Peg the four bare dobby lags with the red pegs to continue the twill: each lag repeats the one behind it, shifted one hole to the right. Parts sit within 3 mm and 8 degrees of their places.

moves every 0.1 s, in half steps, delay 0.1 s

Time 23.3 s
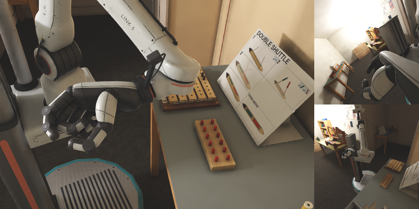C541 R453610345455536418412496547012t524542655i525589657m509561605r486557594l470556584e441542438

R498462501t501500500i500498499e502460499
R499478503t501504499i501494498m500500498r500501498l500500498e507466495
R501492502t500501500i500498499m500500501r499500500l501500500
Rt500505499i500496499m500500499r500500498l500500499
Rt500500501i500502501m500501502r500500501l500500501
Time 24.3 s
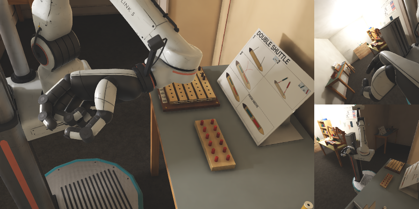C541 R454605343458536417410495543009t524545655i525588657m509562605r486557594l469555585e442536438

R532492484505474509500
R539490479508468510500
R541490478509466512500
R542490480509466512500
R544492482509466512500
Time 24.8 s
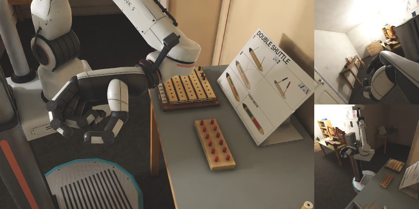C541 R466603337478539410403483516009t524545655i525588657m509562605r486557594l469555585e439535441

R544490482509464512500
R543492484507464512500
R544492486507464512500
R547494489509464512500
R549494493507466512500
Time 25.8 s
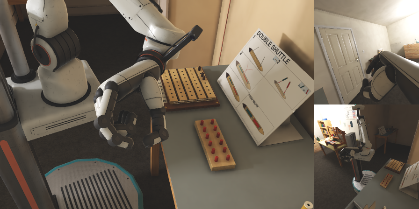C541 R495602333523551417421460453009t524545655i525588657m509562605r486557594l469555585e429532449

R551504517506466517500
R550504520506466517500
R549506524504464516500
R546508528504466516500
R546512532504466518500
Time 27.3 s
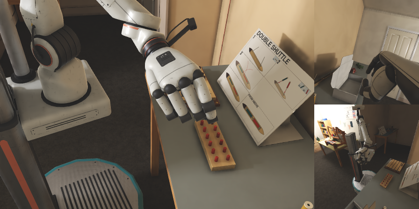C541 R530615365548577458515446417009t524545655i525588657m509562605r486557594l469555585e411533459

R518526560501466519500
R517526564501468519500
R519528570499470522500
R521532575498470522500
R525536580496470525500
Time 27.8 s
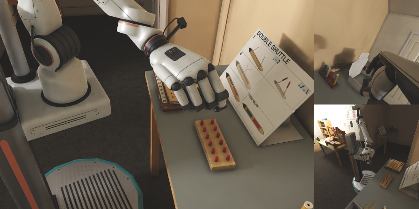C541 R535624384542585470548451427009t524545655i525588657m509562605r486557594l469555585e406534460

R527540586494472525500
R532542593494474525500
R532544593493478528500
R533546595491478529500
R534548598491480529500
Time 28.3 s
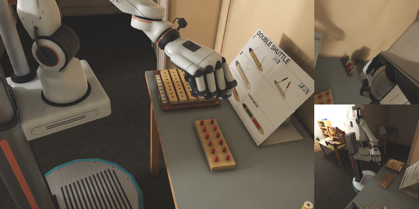C541 R542635409526592470573461444009t524545655i525588657m509562605r486557594l469555585e412533454

R534550598491482529500
R534548598490482529500
R533548596489482528500
R533550596491484527500
R533554596491484527500
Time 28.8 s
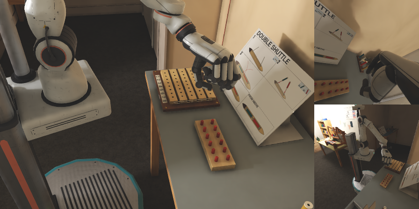C541 R550649435507592462589477461009t524545655i525588657m509562605r486557594l469555585e433533455

R531556589490486525500
R528560581492486524500
R520556561494490517500
R511548534497494510500
R502534512
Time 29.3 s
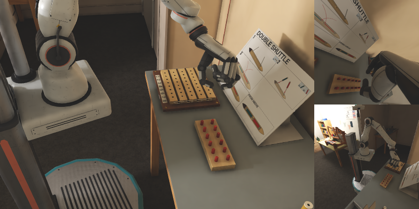C541 R556664454494588453595492471009t525545655i525588657m509562605r486557594l470555585e454539464

hold
R499500498
hold
hold
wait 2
R497498497
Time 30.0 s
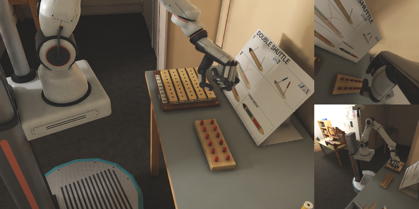C541 R556666454494589454596492472009t525545655i525588657m509562605r486557594l470555585e455539464

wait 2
R499498498
hold
R497502499
R495518498
R495538498
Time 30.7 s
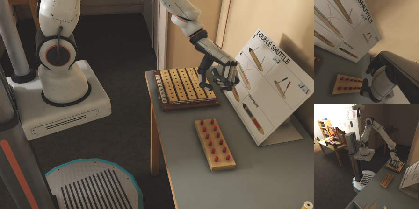C541 R556667454494589454595492472009t525545655i525588657m509562605r486557594l470555585e456539464

R494562496
R492578496
R490584495
R492578496
R492562496
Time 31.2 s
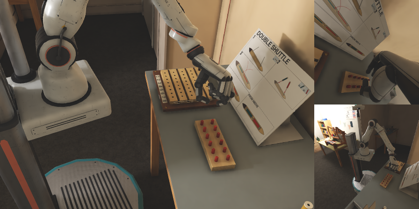C541 R554685453493589454596492471009t525545655i525588657m509562605r486557594l470555585e469547468

R495540498
R497518499
hold
R497498499
hold
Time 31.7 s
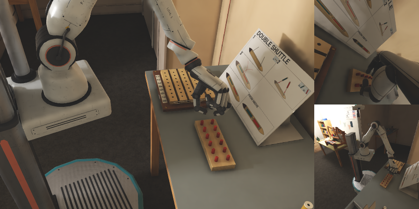C541 R554693453494589454596492472009t525545655i525588657m509562605r486557594l470555585e472549470

R499502498
R508512497
R516524496
R516532496
R511536496
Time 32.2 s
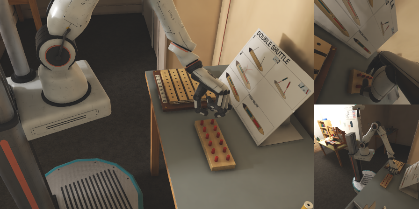C541 R556697452494589454596492472009t525545655i525588657m509562605r486557594l470555585e477553470

R506528498
R501518497
R500512500
R497512499
hold
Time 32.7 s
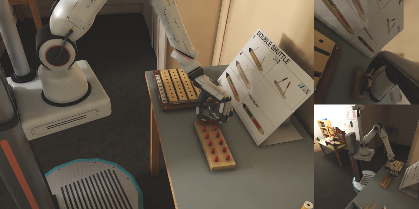C541 R557704452494589454596492471009t525545655i525588657m509562605r486557594l470555585e481557471

hold
hold
Rt500503500i500497500
Rt500506500i500495500
Ri500495500
Ri501495500
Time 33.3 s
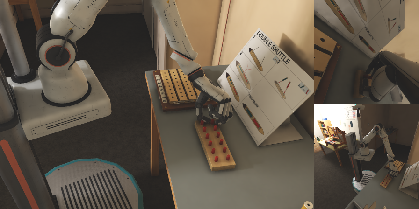C541 R557704452494589454596492472004t525549655i525585657m509562605r486557594l470555585e481557471

Rt500502500i501495500
Rt500502500i501494500
Rt500499499i500499499
Rt500503497i500496497m500500498r500500498l501500498
Rt501508495i501492495m500499495r500500496l501501496
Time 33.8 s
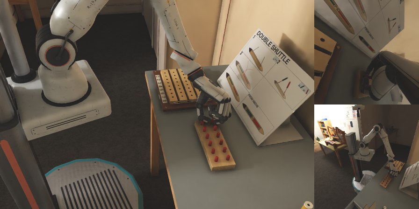C541 R557704452494589455596492472000t524550655i526581657m509562605r486557594l470555585e481557471

Rt502511495i502490495r500500496
Rm500500495r500500496l501501496
Rt501511496i501490495m500500495r500500496l501501497
Ri501490495r500500496l501501497
R498490501m500500496r500501496l500501497
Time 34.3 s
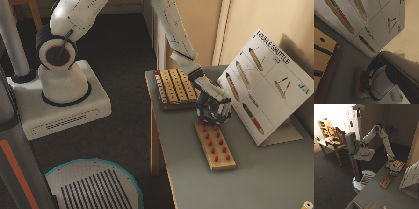C541 R557704452494589454596492472000t525552654i526579656m509562598r486557587l470557579e481557471

R498478501m500500496r500501496l500501497
R499464498
R499456498m500500496r499501496l500501497
R497454499
R498456501m500501497r499501497l500501497
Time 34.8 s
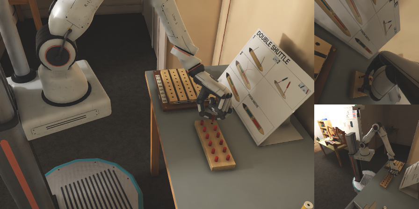C541 R557696452494589455596492472000t524552654i526579656m509562592r486558582l469559574e475551470

R498472501m500502498r500502498
hold
hold
R499500498
R500496500
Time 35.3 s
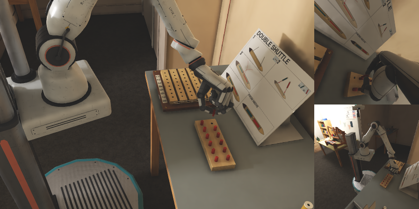C541 R557692452494589454596492472000t524552654i526579656m509564589r486560579l469559572e473550469

R496482508505496496500
R492464518511492490500
R487448528516488486500
R486436537519486482500
R486428543521484482500
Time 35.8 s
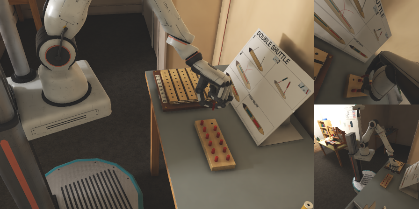C541 R556684457504593462596486477000t524552654i526579656m509564589r486560579l469559572e461542465

R484424549522482479500
R483424553522480479500
R483424559523480481500
R482426568519478482500
R483436575514478486500
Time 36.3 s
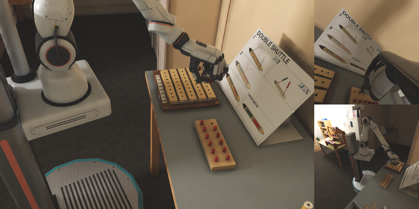C541 R553663473527595484595471491000t524552654i526579656m509564589r486560579l469559572e437534458

R483452587506478493500
R484472595497478499500
R488502590486482507500
R493526579476488515500
R495540572471492519500
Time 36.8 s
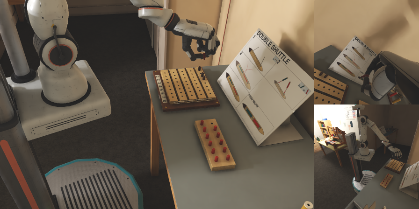C541 R549657498530594483595471510000t524552654i526579656m509564589r486560579l469559572e436534461

R494544566469492520500
R494546558471492519500
R493544551476494517500
R492542537483496513500
R495534521489496506500
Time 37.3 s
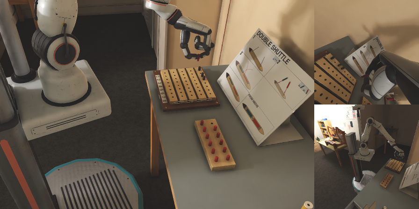C541 R547668512517591462598490520000t524552654i526579656m509564589r486560579l469559572e450540477

R498518505
hold
hold
R499498498
hold
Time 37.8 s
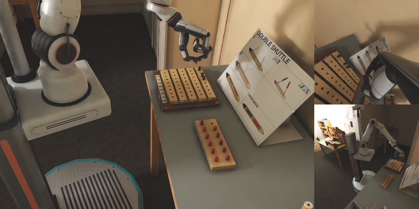C541 R547672513517590459597492521000t524552654i526579656m509564589r486560579l469559572e451541479

R496506508
R494518524
R491534544
R486552561
R484564568500500500500
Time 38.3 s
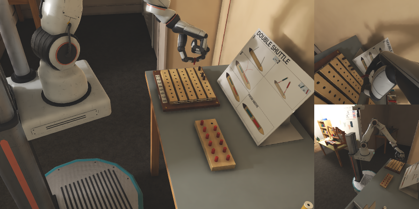C541 R545679522516590459597492521000t524552654i526579656m509564589r486560579l469559572e455546487

R485572563
R489568545
R494552519
R497532503
R499512498
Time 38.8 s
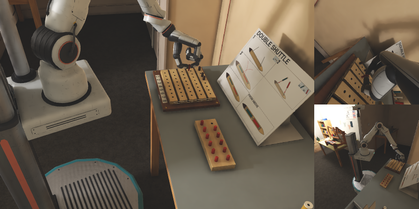C541 R542695533516590458598492521000t524552654i526579656m509564589r486560579l469559572e461556500

hold
hold
hold
hold
R510504503
R520510508
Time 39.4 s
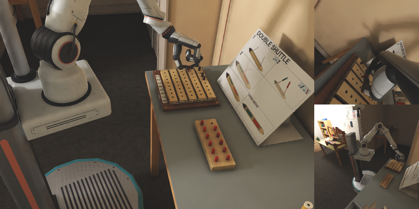C541 R543696533516590459597492521000t524552654i526579656m509564589r486560579l469559572e461557500

R518512504
R511506496500500500500
R505504492
R506504493
R502506495
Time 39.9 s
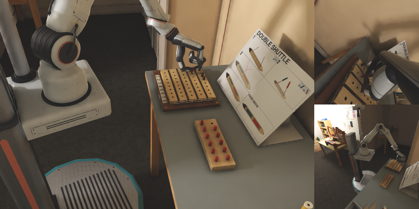C541 R547699533516590459597492521000t524552654i526579656m509564589r486560579l469559572e464559501

R501504497
R499502498
hold
hold
R497500499
R497502499
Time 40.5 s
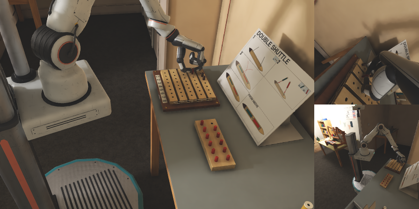C541 R547700533516590459597492521000t524552654i526579656m509564589r486560579l469559572e465560502

R499502496
hold
hold
hold
R499506498
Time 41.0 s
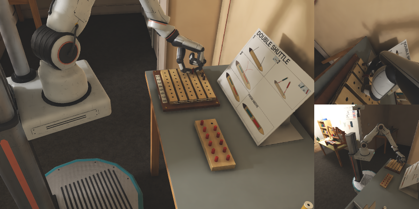C541 R547700533516590459597492521000t524552654i526579656m509564589r486560579l469559572e465560502

R499514498
hold
hold
hold
hold
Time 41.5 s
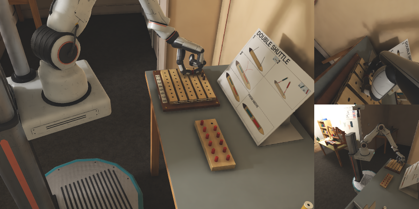C541 R547702533516590459597492521000t524552654i526579656m509564589r486560579l469559572e465561503

Rt501505498i501494497
Rt501500500i500499500
Rt500499500i500501500
Rt500499500i500502500
Rt500498500i500502500
R499500498t500497500i500503500
Rt500493501i499507500m500499506r500500504l501498504
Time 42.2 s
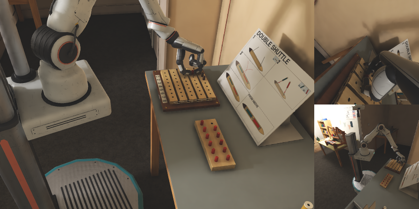C541 R547702533516590459597492521002t524550654i526582656m509564589r486560579l469559572e465561503

Rt501493501i499508500m500498510r500498505l500498505
Rt501493501m500497511r500498510l501497508
Rt501494501i500501500m500500508l500499505
Rt501495502m500500506l500500504
Rr500500503l500500502
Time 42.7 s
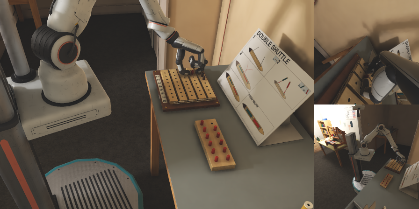C541 R547702533516590459597492521011t524543653i525589656m509562603r486558590l469557580e466561503

R497500497m500500503r500500503l501500502
Rl501500502
Rt501498502r500499502l501500502
R499494496
R499484496l500499501
R499474496t501499502l500499501
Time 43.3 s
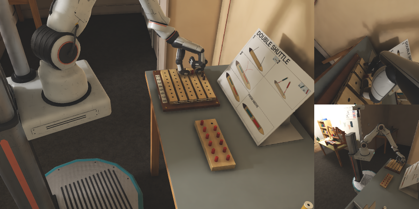C541 R547702533516590459597492521012t525541655i525589656m509561605r486557593l470556584e465560502

R499466498t500503500
R503458486506502498500
R510446464512502493500t499503498
R521438441521502488500t499502499
R526438426526504484500
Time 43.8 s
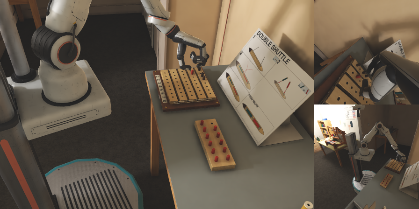C541 R549690529519592465597487520010t525544655i525589656m509561605r486557594l470555584e461551492

R527444418530506483500
R526450416532504482500
R526456416530504483500
R524458410528506483500
R519464406522510485500
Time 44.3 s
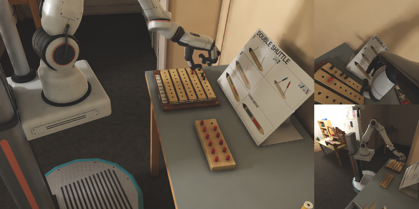C541 R557677508533594490594468510009t524545655i525589656m509561605r486557594l470555584e455541473

R510472400517512489500
R501486399508514497500
R492498396498516505500
R481510407487518511500
R475520420478518516500
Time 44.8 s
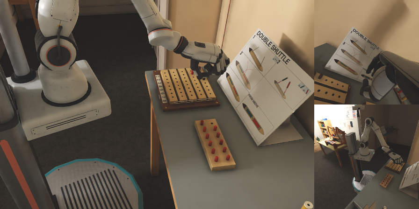C541 R558672482534594494594465496009t524545655i525589656m509561605r486557594l470555584e451537462

R470528430473516520500
R470530436474516522500
R468532442474516522500
R469536443472514523500
R470542447472514523500
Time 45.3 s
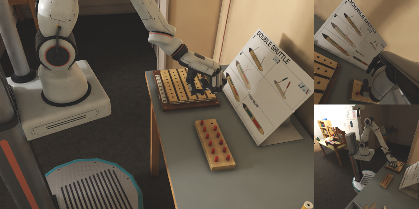C541 R549680462515594470597481488009t524545655i525589656m509561605r486557594l470555584e454539463

R472550448476514522500
R479552461480510516500
R487546477488506509500
R493532492493502505500
hold
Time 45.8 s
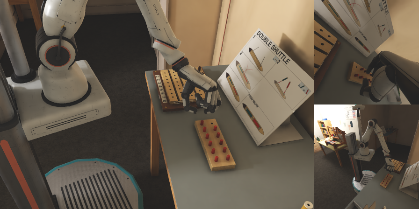C541 R544693451498589455598492481009t524545655i525589656m509561605r486557594l470555584e466545467

hold
hold
R506512498
R514526497
R516536496
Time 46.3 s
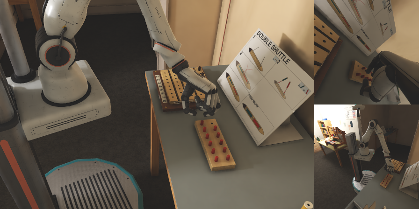C541 R545695451498589454598493481009t524545655i525589656m509561605r486557594l470555584e469547468

R514534497
R506528498
R502518499
R498512501
R498510501
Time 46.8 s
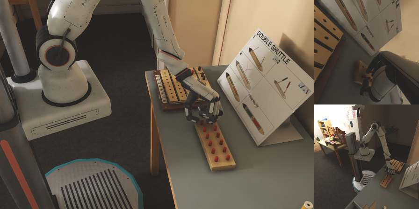C541 R547703450498589454598493481009t524545655i525589656m509561605r486557594l470555584e476552469

R498506501
hold
hold
Rt500502500i500498501
Rt500504500i500496501
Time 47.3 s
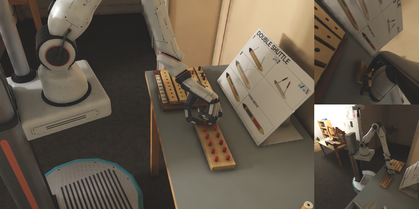C541 R547704450498589454598493481009t524545655i525589656m509561605r486557594l470555584e476553470

Ri500495500
Rt500504500i500494500
Rt500503500i501494500
Rt500503500i501495500
Rt500503500i501494500
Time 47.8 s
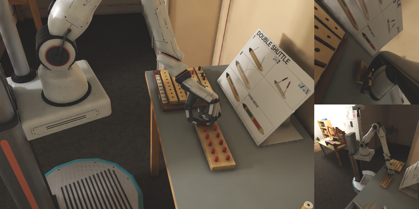C541 R547704450498589454598493481000t524550655i526581657m509561605r486557594l470555584e476552470

Rt500501498i500497498
Rt501505496i501494496m500500496r500501497l501501497
Rt502510494i502490493m500499495r500500496l501501496
Rt502511495r500500496
Rt502511496i502490495m500500495r500500496l501501496
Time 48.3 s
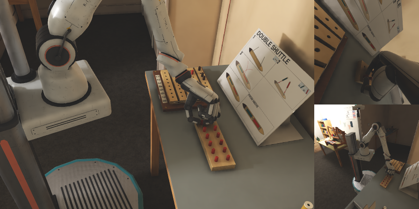C541 R547704450498589454598493481000t525551653i526579656m509561601r486557590l470556581e476553470

Rm500500495r500500496
R500490500r500500496l500501497
R500478500m500500496r499501496l500501497
R497464499m500500496r499501496l500501497
R497454499
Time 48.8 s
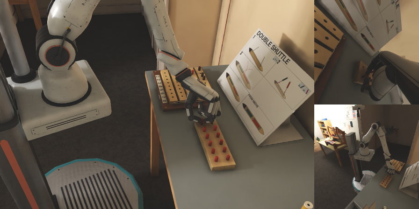C541 R547700450498589454598492482000t525552654i527579656m509561594r486558584l470558576e473550469

R499454498m500501496r500501497l500501497
R500458500
R500474500
Rm500502498r500502498
hold
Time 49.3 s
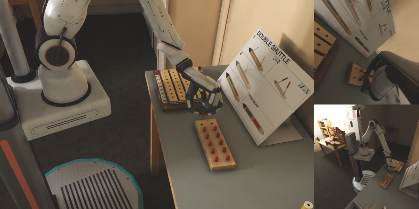C541 R547692451498589454598492481000t525552654i527579656m509563590r486559581l469559573e466545467

hold
R495492510506500493500
R494484524513500489500
R492476537520498484500
R494472547525498480500
